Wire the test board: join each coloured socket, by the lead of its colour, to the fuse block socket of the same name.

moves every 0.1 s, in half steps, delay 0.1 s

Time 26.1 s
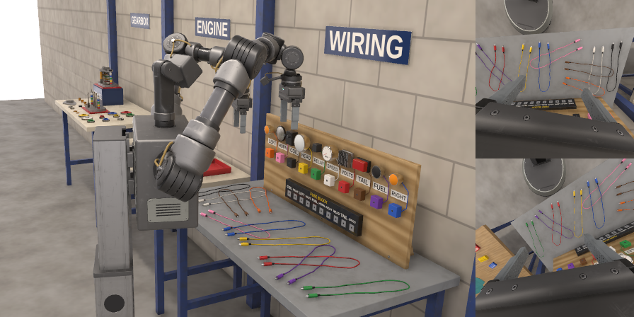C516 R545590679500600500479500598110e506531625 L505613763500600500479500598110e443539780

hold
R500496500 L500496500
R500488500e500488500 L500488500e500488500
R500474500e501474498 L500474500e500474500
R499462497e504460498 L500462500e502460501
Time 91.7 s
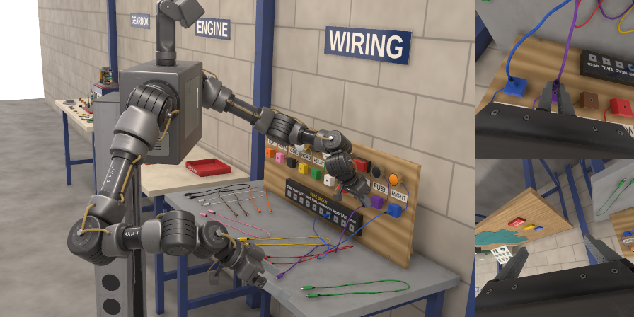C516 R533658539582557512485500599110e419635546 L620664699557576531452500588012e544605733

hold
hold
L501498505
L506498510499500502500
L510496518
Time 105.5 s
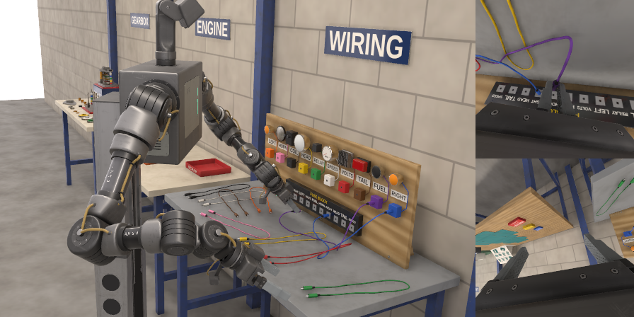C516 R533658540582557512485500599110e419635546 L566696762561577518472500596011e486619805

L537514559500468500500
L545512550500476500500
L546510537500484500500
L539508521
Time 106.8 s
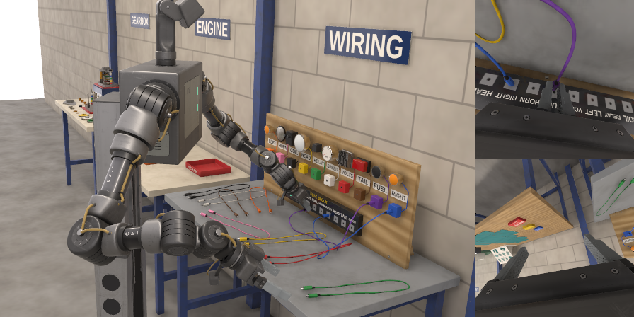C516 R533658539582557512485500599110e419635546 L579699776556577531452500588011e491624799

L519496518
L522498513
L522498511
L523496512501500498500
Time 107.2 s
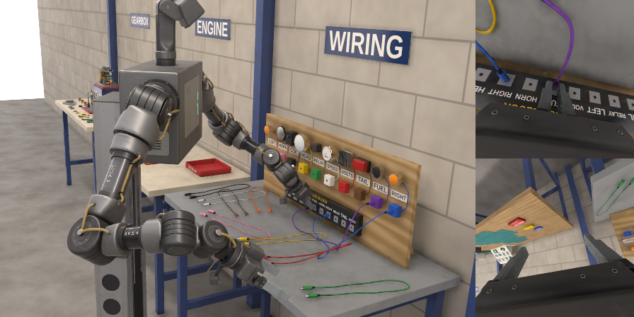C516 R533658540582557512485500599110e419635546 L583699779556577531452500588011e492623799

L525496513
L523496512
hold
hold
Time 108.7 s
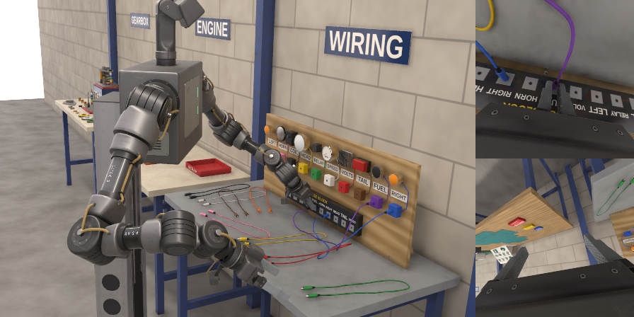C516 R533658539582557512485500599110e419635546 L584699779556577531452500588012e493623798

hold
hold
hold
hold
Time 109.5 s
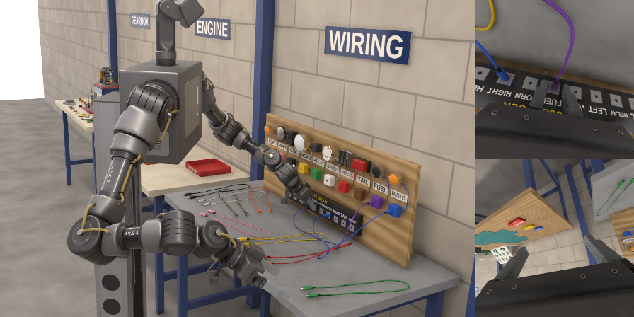C516 R533658540582557512485500599110e419635546 L583699779556577531452500588030e493623798

L493490496
L481480489
L466468479
L446454470
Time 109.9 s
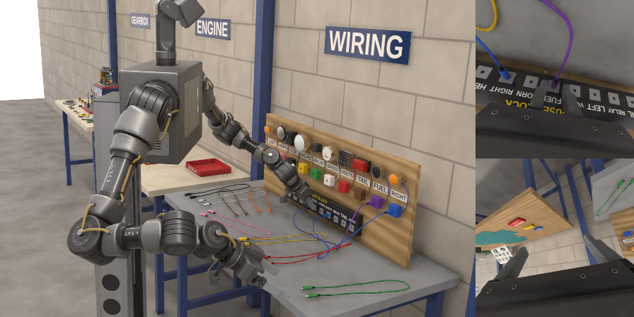C516 R533658539582557512485500599110e419635546 L582697778556577531452500588030e492623799

L429444462
L418442453500502500500e464488525
L416444450e462498517
L425452446503508499500e465506507
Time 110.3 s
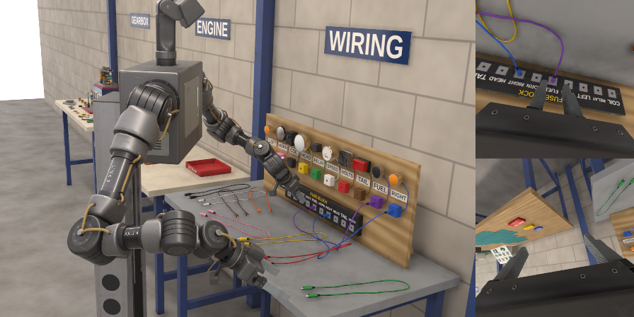C516 R533658540582557512485500599110e419635546 L569687771556577531452500588030e485621804

L441464446504516500500e475504503
L462478442506526501500e510480511
L482488440505534503500e550448521
L494496443506538501500e567434521
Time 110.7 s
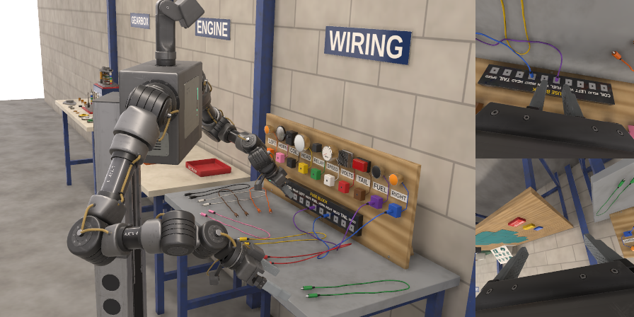C516 R533658539582557512485500599110e419635546 L557679760559576527461498592030e481620806

L500502446506540501500e552450515
L497504447506542501500e532474505
L498500445504544500500e520488498
L496500444505544499500e512496496
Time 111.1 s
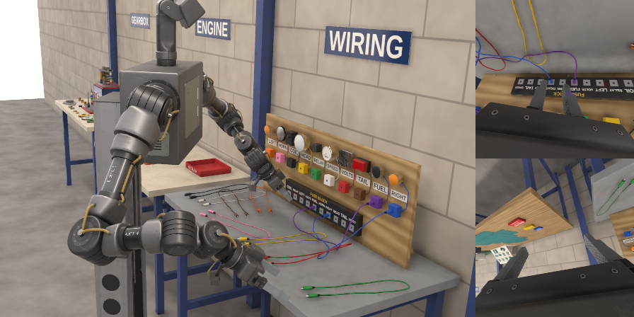C516 R533658539582557512485500599110e419635546 L556679749564576514487493599030e491610809

L498502445505542499500
L497506442504544498500
L498504445504544498500
L493506445503544499500
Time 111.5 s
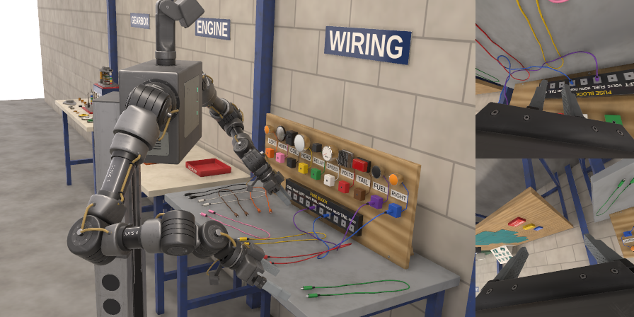C516 R533658540582557512485500599110e419635546 L555679738566575497516490598030e493610808

L492504447503542499500
L491506448503542499500
L491506448501542498500
L491506448501544498500
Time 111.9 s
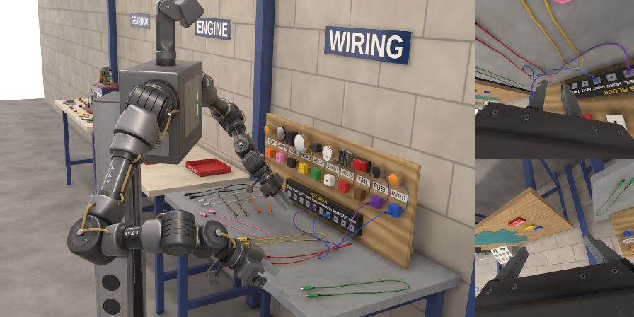C516 R533658540582557512485500599110e419635546 L554680728563575480544487589030e495610807

L489508449501544498500
L488508451501544498500
L485508451500544500500
L486508454500542500500e527494490
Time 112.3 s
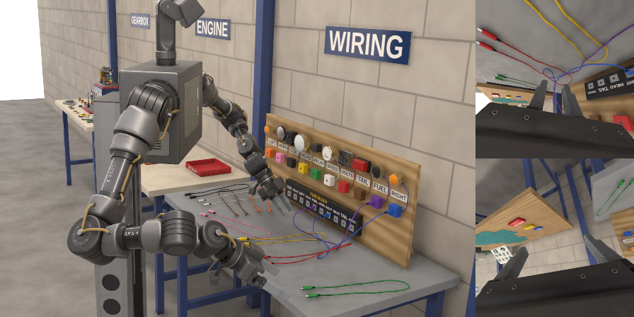C516 R533658540582557512485500599110e419635546 L552682717556574463568486572030e498610806

L486510454500542500500
L485510456500544500500
L483510457500544500500
L481510461500544500500
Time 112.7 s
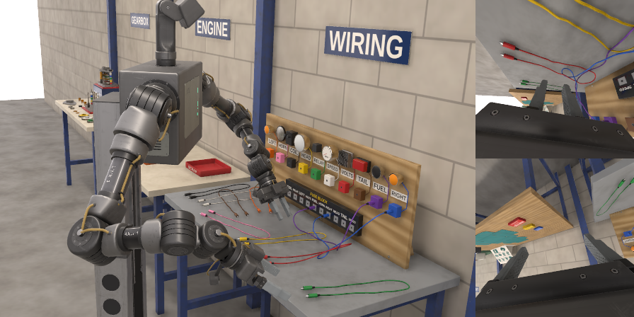C516 R533658539582557512485500599110e419635546 L549684708543574448586485550030e503610803

L480512463501542503500
L479512464501542503500
L481512465501542503500
L480512467499544502500
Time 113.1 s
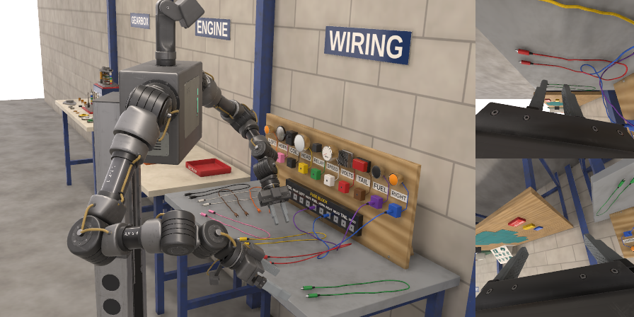C516 R533658540582557512485500599110e419635546 L545686701526575438596486523030e508610799

L481512470499542502500
L480512472501542503500
L478512475501544503500e544494461
L479512476501544503500
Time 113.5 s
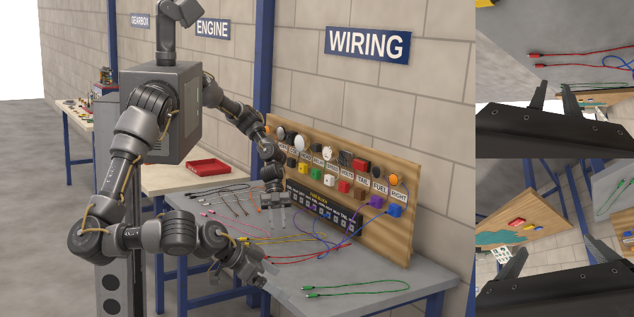C516 R533658540582557512485500599110e419635546 L541688695506575434599487494030e515611793

L480514479503544502500
L479516480503542502500
L480514483502542504500
L480514486502542504500
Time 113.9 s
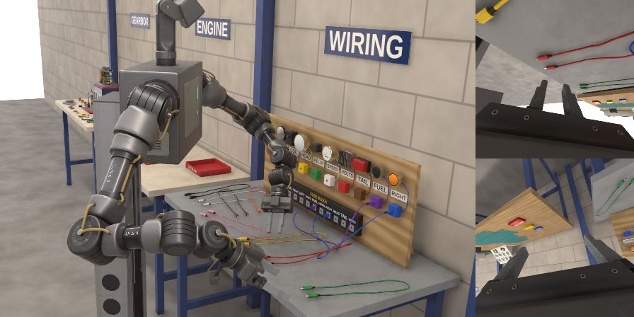C516 R533658540582557512485500599110e419635546 L537691690485575436593488465030e523610785

L482514487502544504500
L484514488503544502500
L483514490505544503500
L485512494505542503500
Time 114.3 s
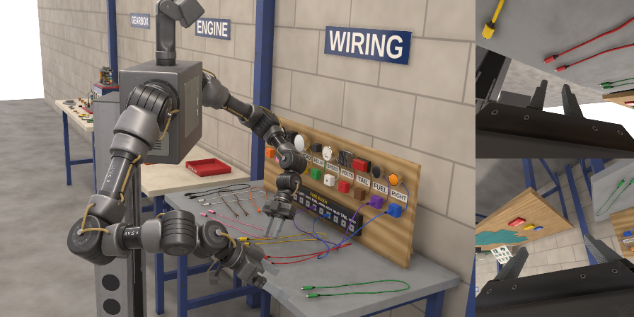C516 R533658540582557512485500599110e419635546 L534694688466576444579491439030e532609773

L485512494505542503500
L488514497503542502500
L488514497505544503500
L490516501506542501500
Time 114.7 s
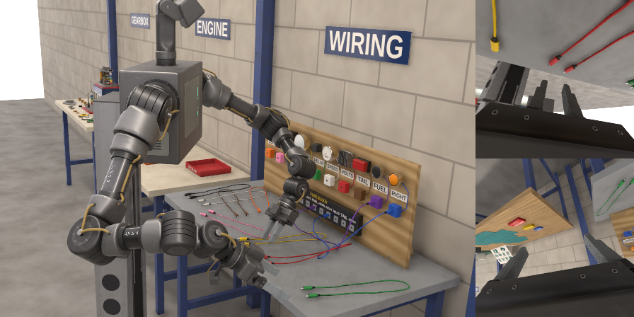C516 R533658540582557512485500599110e419635546 L531697687450576459559494419030e539607759

L491518499506542501500
L493520503506540501500
L495520501506536501500
L496516502504530500500
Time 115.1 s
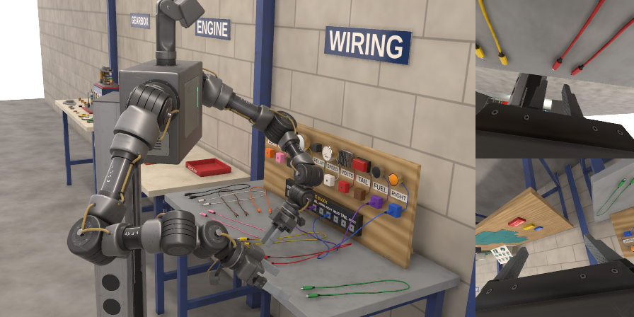C516 R533658539582557512485500599110e419635546 L529700687440576477533498406030e543606742

L497512501503522499500
L501506503503512499500
hold
hold
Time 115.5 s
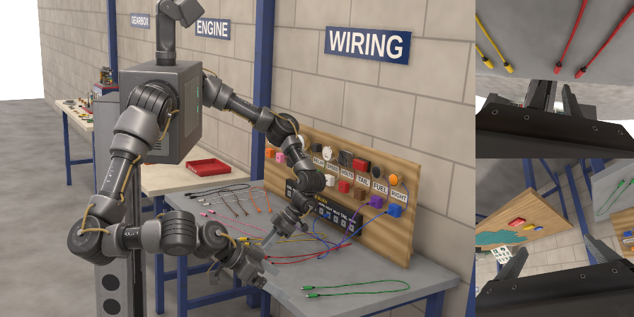C516 R533658539582557512485500599110e419635546 L529703687437577489518501402030e544605730

hold
L499506502
L500514500
L500526500497500501500
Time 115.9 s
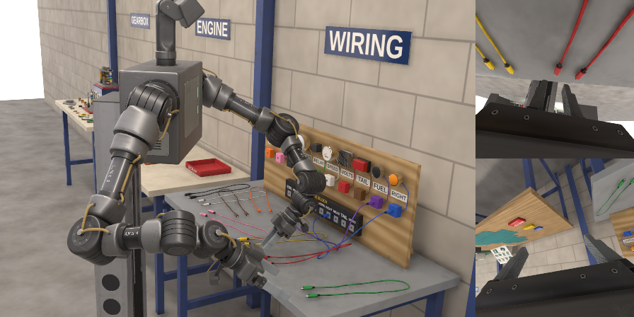C516 R533658540582557512485500599110e419635546 L529703687437577489518501402030e544605730

L502534501
L502536501
L500532500
L500522500
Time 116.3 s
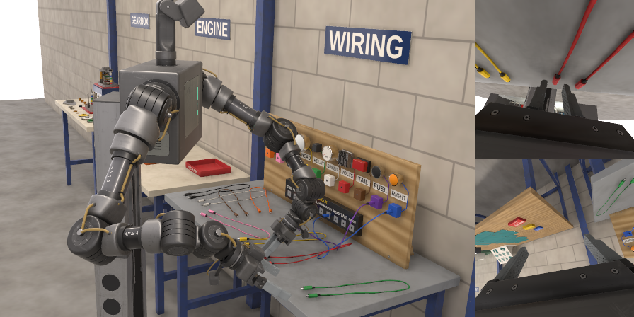C516 R533658540582557512485500599110e419635546 L529710687437576488518500402030e542609726

L498514499
L502506501
hold
hold
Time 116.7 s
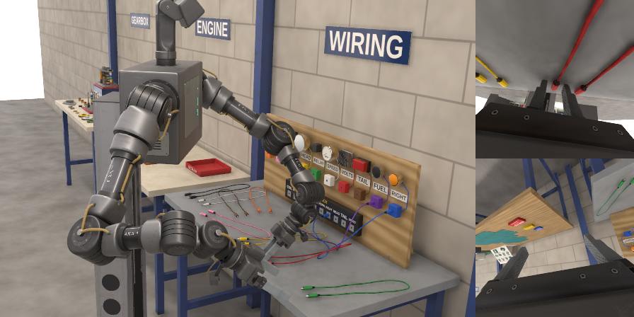C516 R533658539582557512485500599110e419635546 L529712687437577488518500402030e540612723

L500500500
hold
L500500500500500500470
hold
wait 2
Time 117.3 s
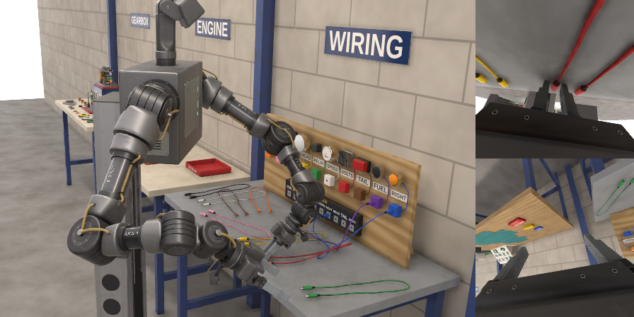C516 R533658539582557512485500599110e419635546 L529712687437577488518500402014e540612723

hold
hold
hold
hold
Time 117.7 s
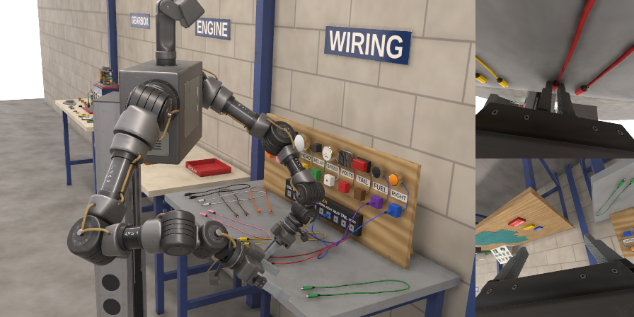C516 R533658539582557512485500599110e419635546 L529712687437577488518500402012e540612723

hold
L500490500
L500480500
L502466504500496500500
L502456508500492500500
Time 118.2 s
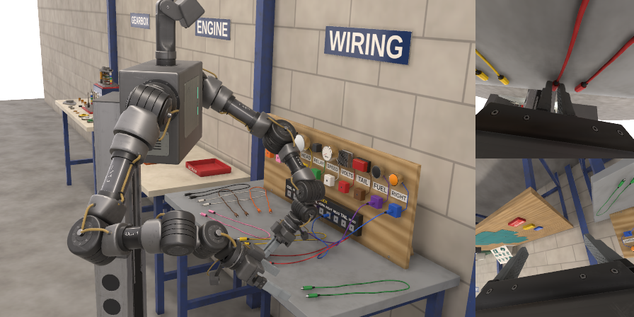C516 R533658539582557512485500599110e419635546 L529710687437577488518500402012e541610725

L504454516500484500500
L506458525499476502500
L510470534499466502500e500484600
L512480538499460502500
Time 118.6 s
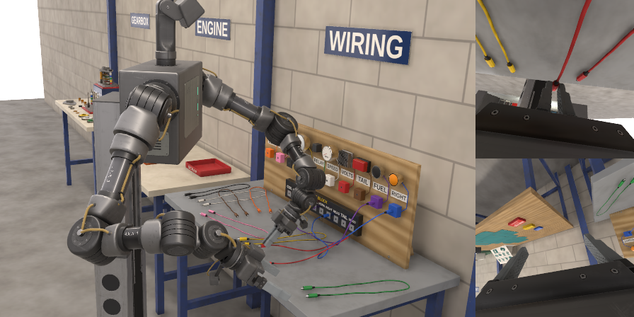C516 R533658539582557512485500599110e419635546 L530701691439577480530500405012e544606738

L513486540500458500500
L513490540500458500500
L513492540500456500500
L516492540499456502500
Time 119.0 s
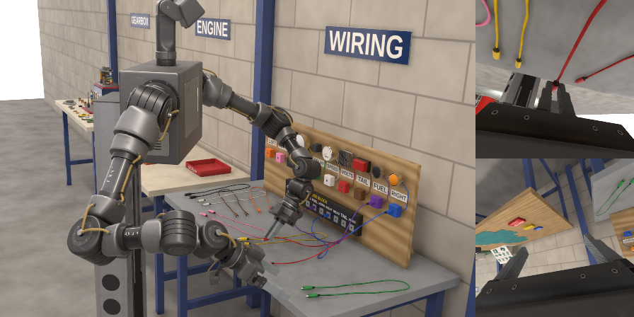C516 R533658540582557512485500599110e419635546 L533699698447577464556500417012e540605758

L515494541499456502500
L515496541500458500500
L513496540500456500500
L514496539498458499500
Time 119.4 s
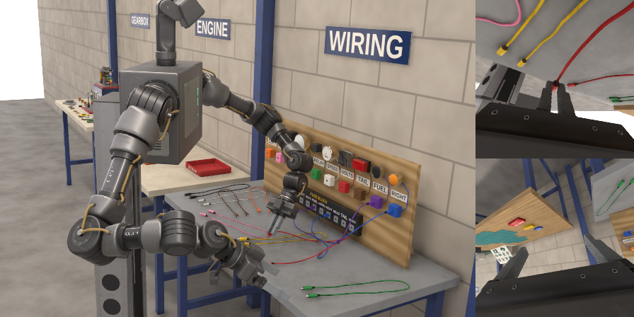C516 R533658540582557512485500599110e419635546 L536698706459577450578500437012e532606776

L513498540498456499500
L513498540500456500500
L513500540500456500500
L516500540500458500500
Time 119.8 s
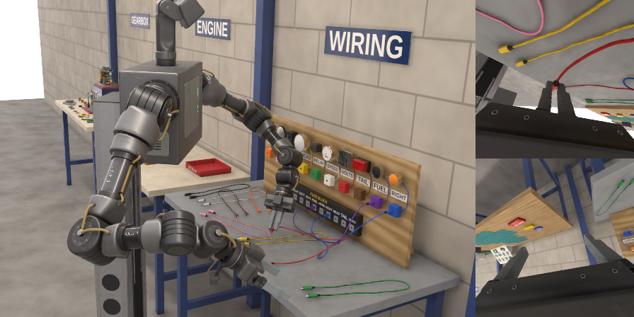C516 R533658540582557512485500599110e419635546 L539697714476576440593500462012e522606790

L513500540500458500500
L515498541500456500500
L513498540500456500500
L515498541500456500500
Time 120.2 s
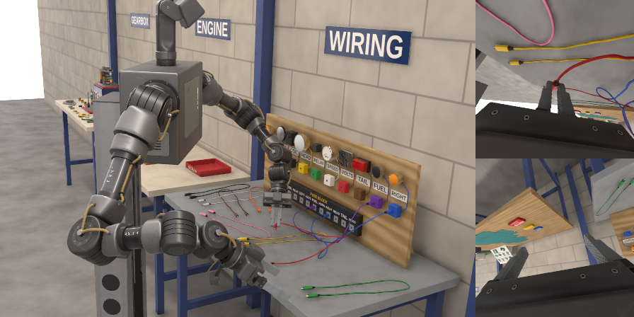C516 R533658539582557512485500599110e419635546 L542697722494577436600501491012e511605800

L514498539498458499500
L515496541498458499500e460486532
L513496540500458500500
L515494541500456500500
